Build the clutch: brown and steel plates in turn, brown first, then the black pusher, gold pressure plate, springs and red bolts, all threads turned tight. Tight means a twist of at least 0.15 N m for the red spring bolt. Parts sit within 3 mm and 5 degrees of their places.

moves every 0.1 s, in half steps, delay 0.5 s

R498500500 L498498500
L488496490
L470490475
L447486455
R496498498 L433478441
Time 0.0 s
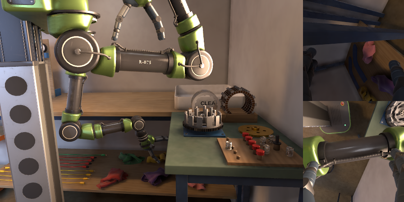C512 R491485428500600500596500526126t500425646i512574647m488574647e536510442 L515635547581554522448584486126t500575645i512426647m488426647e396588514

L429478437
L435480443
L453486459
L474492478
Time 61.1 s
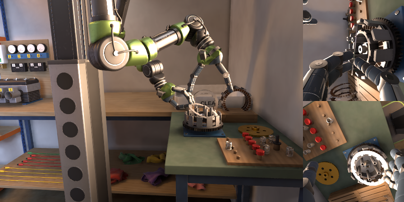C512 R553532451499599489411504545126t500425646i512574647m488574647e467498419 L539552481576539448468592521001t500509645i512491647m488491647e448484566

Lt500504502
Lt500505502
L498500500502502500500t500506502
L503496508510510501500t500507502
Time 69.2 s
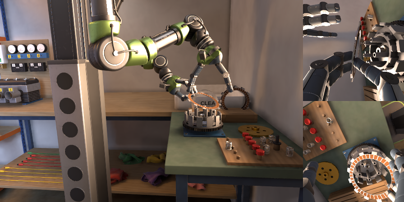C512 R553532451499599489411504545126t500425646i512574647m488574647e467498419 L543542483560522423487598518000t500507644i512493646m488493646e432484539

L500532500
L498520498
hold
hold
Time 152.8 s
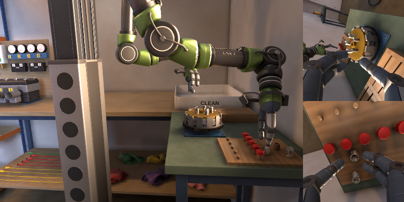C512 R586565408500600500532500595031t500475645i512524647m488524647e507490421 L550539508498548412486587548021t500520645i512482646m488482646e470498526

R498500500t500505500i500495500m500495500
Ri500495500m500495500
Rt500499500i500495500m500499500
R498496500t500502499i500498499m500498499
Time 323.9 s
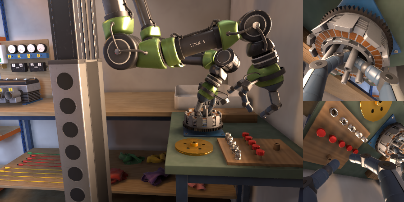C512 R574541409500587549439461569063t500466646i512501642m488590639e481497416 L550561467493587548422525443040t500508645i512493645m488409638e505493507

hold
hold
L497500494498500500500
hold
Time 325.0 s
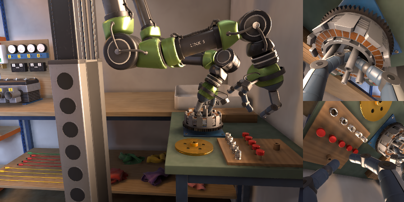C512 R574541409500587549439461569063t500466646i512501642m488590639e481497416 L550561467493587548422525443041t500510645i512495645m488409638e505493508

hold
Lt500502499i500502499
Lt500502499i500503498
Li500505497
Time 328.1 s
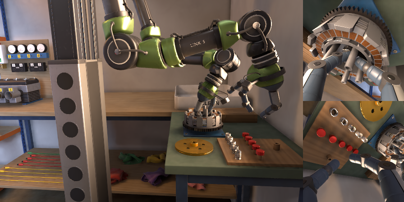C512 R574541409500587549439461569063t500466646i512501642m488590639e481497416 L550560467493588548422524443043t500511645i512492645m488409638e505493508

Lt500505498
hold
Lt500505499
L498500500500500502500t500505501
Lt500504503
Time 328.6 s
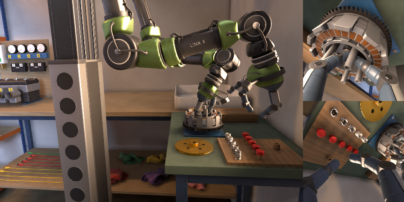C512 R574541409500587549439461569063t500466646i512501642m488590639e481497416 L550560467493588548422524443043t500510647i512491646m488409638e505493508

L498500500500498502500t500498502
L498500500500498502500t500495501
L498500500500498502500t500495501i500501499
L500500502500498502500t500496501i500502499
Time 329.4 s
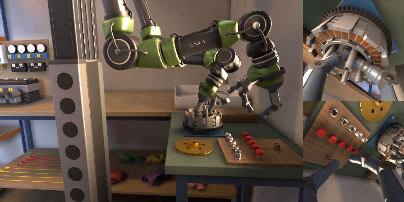C512 R574541409500587549439461569063t500466646i512501642m488590639e481497416 L550560467491587548422523442042t500509645i512490646m488409638e505493507

Lt500505498i500502500
L498500498498498502500t500505498i500500501
Li500499502
L500500500498498502500t500503501i500498502
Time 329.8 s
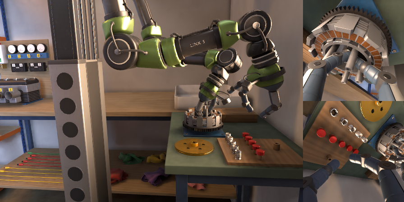C512 R574541409500587549439461569063t500466646i512501642m488590639e481497416 L550560467489587548422522442040t500507646i512492645m488409638e506492507

L500500500500500502500t500499502i500498501
L500500500500500502500t500495501i500498500
L500500500500498502500t500495501i500498499
L500500500500498502500t500495501i500497499
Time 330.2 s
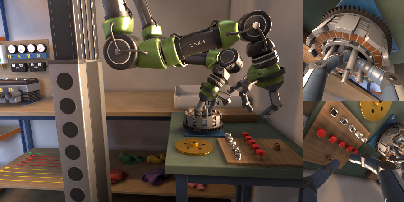C512 R574541409500587549439461569063t500466646i512501642m488590639e481497416 L550560467487587548422521441044t500512643i512492645m488409638e507492506

L500500502500498502500t500497502
Lt500500502i500499498
Lt500505502i500500499
Lt500508501i500501499
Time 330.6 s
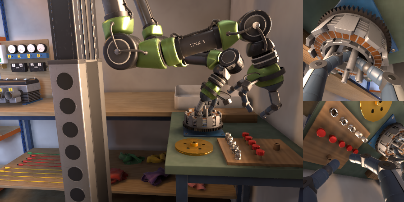C512 R574541409500587549439461569063t500466646i512501642m488590639e481497416 L550560466486587548422520441042t500510644i512491646m488409638e508492506

Lt500505499i500502500
L500500502t500505499i500502501
hold
Lt500501501i500499500
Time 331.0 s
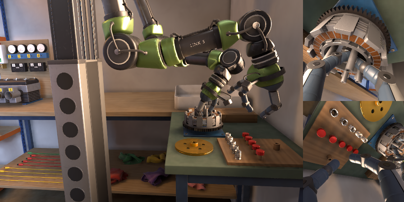C512 R574541409500587550439461569063t500466646i512501642m488590639e481497416 L550560466484586548422519440040t500506646i512490645m488409638e508491505

Lt500501502i500498500
Lt500497501
Lt500495500i500497499
Lt500493499
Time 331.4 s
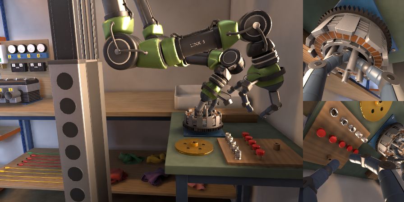C512 R574541409500587549439461569063t500466646i512501642m488590639e481497416 L551560467484586548422519440043t500510645i512492646m488409638e509491505

Lt500494499
Lt500496498i500498500
Lt500500498i500499501
hold
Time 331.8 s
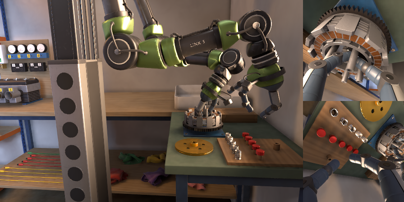C512 R574541409500587550439461569063t500466646i512501642m488590639e481497416 L551560466484586548422519440041t500509646i512491646m488409638e509491505

hold
Lt500505502i500501501
Lt500507502
Lt500508503i500501501
hold
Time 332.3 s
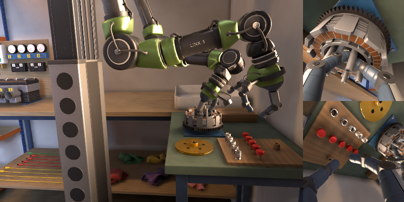C512 R574541409500587550439461569063t500466646i512501642m488590639e481497416 L550560466484586548422519440038t500505644i512491645m488409638e508491505

hold
Lt500502502i500500499
L498500502t500499501i500497499
Lt500497500
Lt500495498i500496499
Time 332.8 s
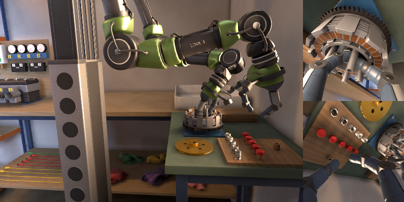C512 R574541409500587550439461569063t500466646i512501642m488590639e481497416 L551560467484586548422519440042t500509645i512492646m488409638e508491506

Lt500495497
hold
hold
Lt500504501i500502501
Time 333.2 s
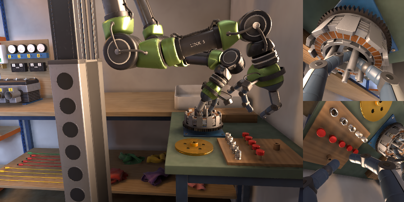C512 R574541409500587549439461569063t500466646i512501642m488590639e481497416 L551560467484586548422519440042t500510646i512492646m488409638e509491506

Lt500507502i500503500
Lt500509503
Lt500507503i500502501
L498498502500500500500
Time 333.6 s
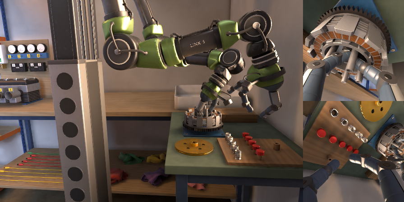C512 R574541409500587550439461569063t500466646i512501642m488590639e481497416 L550560466484586548422519440038t500505644i512491645m488409638e508491506

Lt500501501i500499501
Lt500497500i500497500
Lt500493498
Lt500491497i500496499
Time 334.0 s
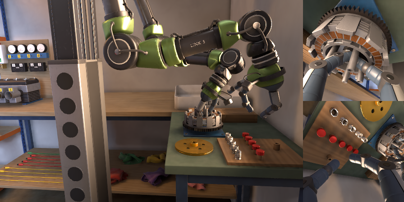C512 R574541409500587550439461569063t500466646i512501642m488590639e481497416 L551560467484586548422519440042t500510645i512493645m488409638e508491506

Lt500496498
Lt500500499i500496500
L500500502t500503500i500496501
L501500504500498500500t500505500i500495502
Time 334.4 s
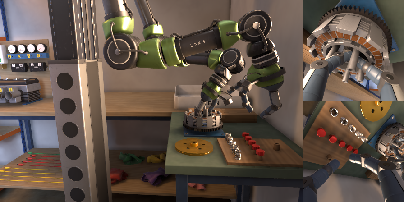C512 R574541409500587550439461569063t500466646i512501642m488590639e481497416 L551560467484586548422519440042t500510646i512493646m488409638e509491506

Lt500506501
Lt500503501i500496502
Lt500499501i500497502
Lt500497501
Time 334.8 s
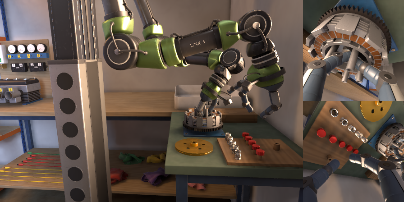C512 R574541409500587550439461569063t500466646i512501642m488590639e481497416 L551560466484586548422519440038t500505644i512492645m488409638e508491506

Lt500496501
Lt500496500i500498500
Lt500496499i500501499
Lt500498498i500504499
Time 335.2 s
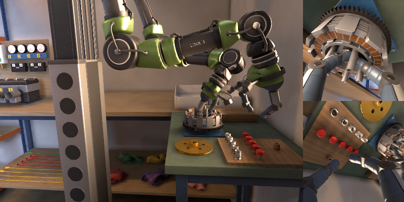C512 R574541409500587550439461569063t500466646i512501642m488590639e481497416 L551560466484586548422519440043t500510645i512491646m488409638e509491505

Lt500500498i500505498
Lt500503499i500505499
Lt500504499i500505499
Lt500504500
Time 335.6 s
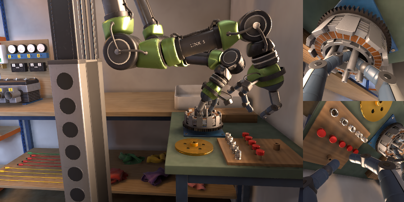C512 R574541409500587550439461569063t500466646i512501642m488590639e481497416 L551560466484586548423519440039t500506646i512492646m488409638e509491505

hold
Lt500499500i500502498
Lt500497501i500500499
Li500499499
hold
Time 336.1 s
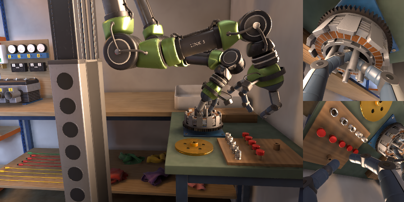C512 R574541409500587550439461569063t500466646i512501642m488590639e481497416 L551560467484586548423519440039t500508644i512494646m488409638e509491506

Lt500499500
hold
Lt500499499
hold
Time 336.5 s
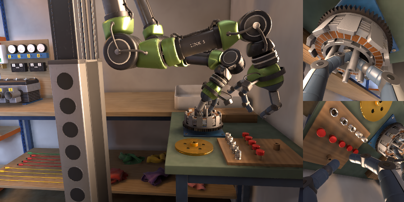C512 R574541409500587550439461569063t500466646i512501642m488590639e481497416 L551560467484586548423519440040t500509644i512495645m488409638e509491506

Lt500499499
L498500502500500498500t500499499
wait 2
L498500502502500498500t500501501
Lt500501502
L498500502501498496500t500502502
hold
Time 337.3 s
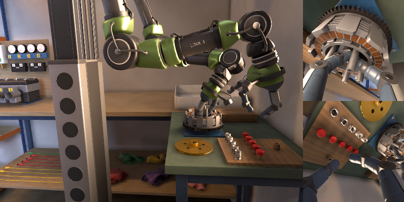C512 R574541409500587550439461569063t500466646i512501642m488590639e481497416 L551560467484586548423520440039t500507644i512494645m488409638e508491506

Lt500500499
L498500500500500498500
L498500500502500498500t500499498
hold
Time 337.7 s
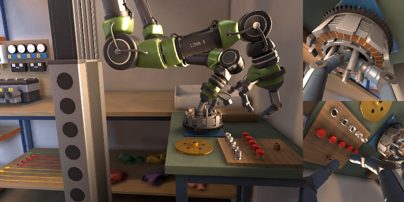C512 R574541409500587550439461569063t500466646i512501642m488590639e481497416 L551560467486586549423521440039t500508645i512494645m488409638e508492505

L498500502500500498500i500500499
Lt500499500
Lt500499501
Lt500498501i500499500
